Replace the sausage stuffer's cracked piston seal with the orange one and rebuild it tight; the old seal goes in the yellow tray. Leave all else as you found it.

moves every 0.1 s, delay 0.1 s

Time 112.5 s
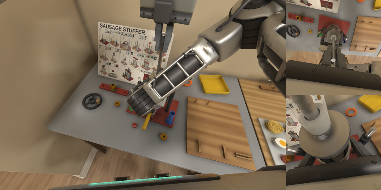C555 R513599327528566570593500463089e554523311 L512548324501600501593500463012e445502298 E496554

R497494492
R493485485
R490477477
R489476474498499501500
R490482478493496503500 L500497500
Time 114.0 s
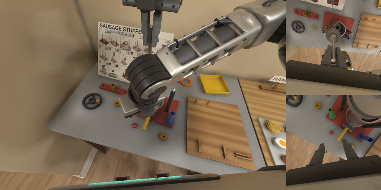C555 R494590294486596524586500550049e566520310 L501542318500600501594500466012e436498296 E496554

R479510487523474520500 L452529476499497500500e447512489
R479507488522479522500 L453528476499497500500e450514486
R482504489518485520500 L455530476500496501500e455516484
R487502491512490515500 L457534477500496501500e456517481
R491504495507495509500 L462541481499497501500e463522483
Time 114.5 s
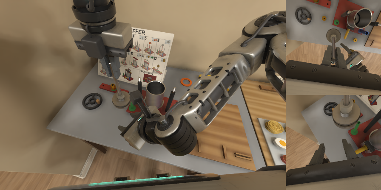C555 R484594288443571542559500580049e567532310 L476559305500600501596500472012e408505289 E496554

R491508500503499504500 L471549486499497500500e473526487
R487516505501504501500 L482554490e483527493
R481527508500508500500 L490552494499498500500e493527499
R478533511500510500500 L495544497e498522502
R479533514500508500500 L498533499e502516503
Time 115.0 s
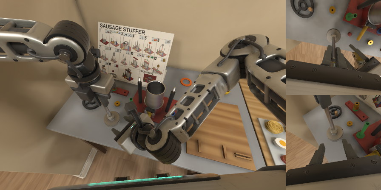C555 R475606290443566549565500576049e558547309 L465589299501600500597500477012e395522284 E496554

R483528514500505500500 L500522500e503510503
R488520511 L501512500
R493511507 L501505500
R497504503 L500501500
hold
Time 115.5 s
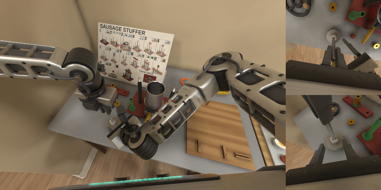C555 R469616295445566551568500573049e553553307 L465597299500600500597500477012e396526285 E496554

hold
Re504507498
Re512519493
Re517528488
Re518529485
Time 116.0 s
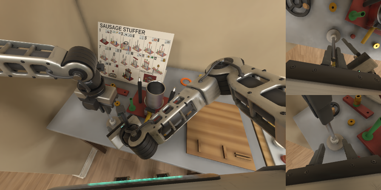C555 R469615295445566551568500573049e556556306 L465597299501600500597499477012e396526284 E496554

Re517530482
Re516530480
Re514529478
Re511525479
hold
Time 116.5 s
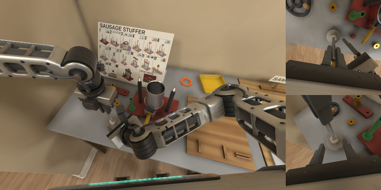C555 R469615295445566551568500573049e565572296 L465597299501600500597499477012e395526284 E496554

hold
hold
hold
R498501503
R495503506
R493508508
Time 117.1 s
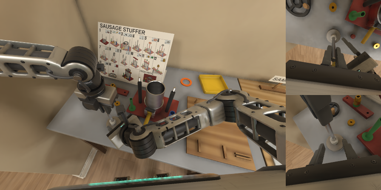C555 R468615296445566551568500573049e566575294 L465597299501600500597499477012e395526285 E496554

R491513509
R491515509
R491514508
R493511506
R496508504
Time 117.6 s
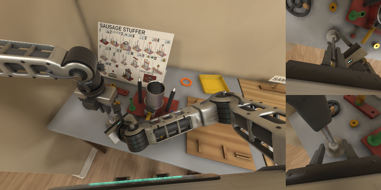C555 R464622300445566551568500573049e563576293 L465597299501600500597499477012e396526284 E496554

R498504502
hold
R500500500
R500500500500501500460
R500500500500501500460
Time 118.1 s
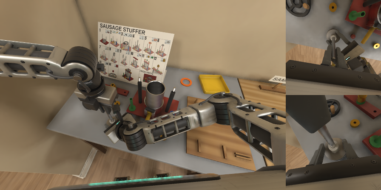C555 R463624301445566551568500573048e562577292 L465597299501600500597499477012e396526285 E496554

R500500500500500500465
hold
hold
R500498500 L500500500
R500497500 L500502500
R500495500 L500503500
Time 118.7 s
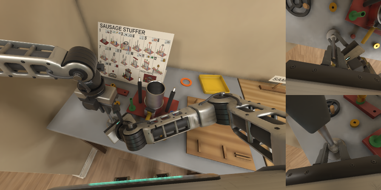C555 R463624301445566551569500573027e562577292 L465597299500600500597499476012e396526285 E496554

R500492500 L500505500
R500490500 L500507500
R499487500 L499508499
R498485499
R500493498
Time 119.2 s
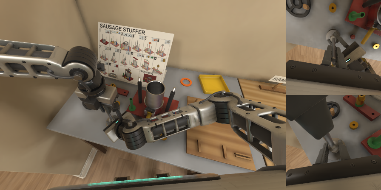C555 R463620302445566552569500573027e562576294 L465597300500600501597500477012e395526285 E496554

R500499499 L499506498
L499503498
L499501498
L499499499
L500498499
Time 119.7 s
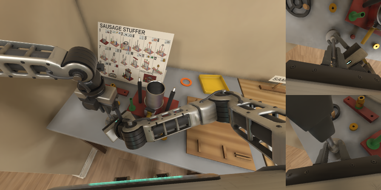C555 R463619302445566552569500573027e562576293 L465597299501600501597500477012e395526285 E496554

hold
hold
hold
L500500500500500500514
hold
hold
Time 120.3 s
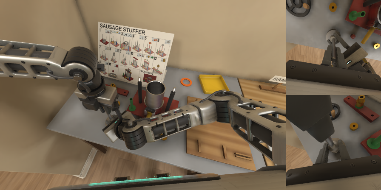C555 R463619301445566551569500573027e562576293 L465597299500600500597500477014e396526285 E496554

hold
L500499500
L500493500
L500485500
L500473499
R500499500 L500463499500501500500
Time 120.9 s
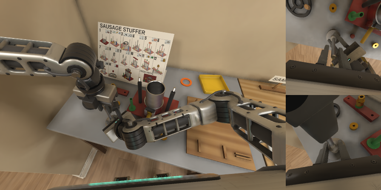C555 R463619301445566551569500573027e562576293 L465594299500600500597500477026e395524284 E496554

R500492500 L499460502500509500500
R500484500e499492506 L498462507500520500500e499480495
R500474500e498488510 L496468514500530501500
R500466500e497487511 L494474520500536501500
R500462500e497486511 L493479524499539500500
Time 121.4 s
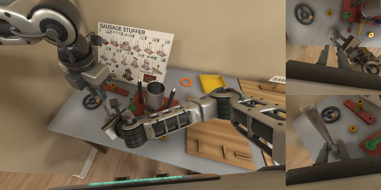C555 R463613301445566551569500573027e562573296 L464574302500600501588500452026e394515282 E496554

R500461500e496485510 L492480525500540500500
R500461500e495485510 L493481524500537500500
R500462500e493484510 L493482523500532501500
R500462500e493484510 L494486519500523500500
R500462500e492483509 L496490513500515500500
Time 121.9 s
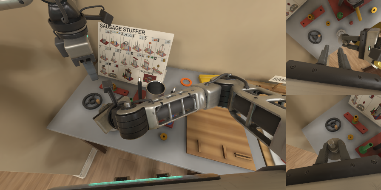C555 R463591301445566551568500573027e558563302 L459562316500600500534500406026e396513283 E496554

R498464500e489484508 L498495507
R494468500e485485507 L500498502501502500500
R483481500501501500500e477491504
R470495501501502500500e468497500
R459507501500503501500e460502495
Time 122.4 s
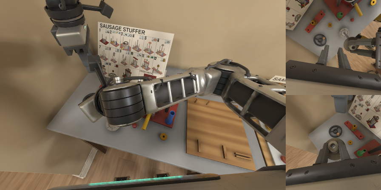C555 R458576301446566552569500572027e548557305 L458560318500600500525500403026e396512283 E496554

R454515500500503501500e458504491
R459518500500503500500
R469522500500503500500 L500500500
R479536500500503501500
R485550500500504501500
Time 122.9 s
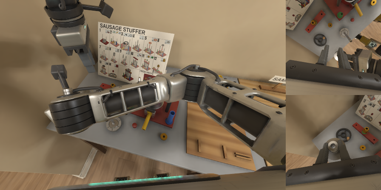C555 R438585302449566555573500568027e531562299 L458560318500600500525500403026e396512283 E496554

R490559500500504500500e494522484
R494561500500504500500e496521484 L500500500
R498560500500503500500e498522483
R500556499500502500500e499521483
R501544499e499516487
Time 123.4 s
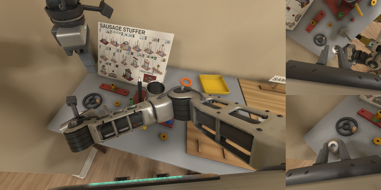C555 R434613302453566559578500563027e528571291 L458561318500600500525500403026e396512283 E496554

R501531499e499511490
R501520499e499506494
R501512500
hold
R500501500500501500500
